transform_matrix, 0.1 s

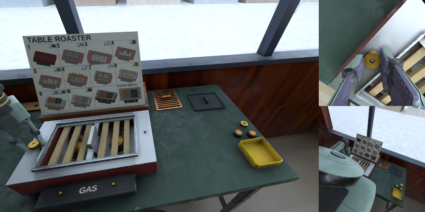R 561 334 107, 0 -1 -100, 67 -74 1, 27. Base. Camera 239 -14 477, 75 -13 -65, -17 -99 0
matrix: 0.743 0.669 0.003 0.561 0.669 -0.743 -0.008 0.334 -0.003 0.008 -1.000 0.107; gripper: 0.027
base: 0.000 0.000 0.000

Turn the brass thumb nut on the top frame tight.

matrix: 0.742 0.670 0.003 0.562 0.670 -0.742 -0.008 0.334 -0.003 0.008 -1.000 0.107; gripper: 0.042
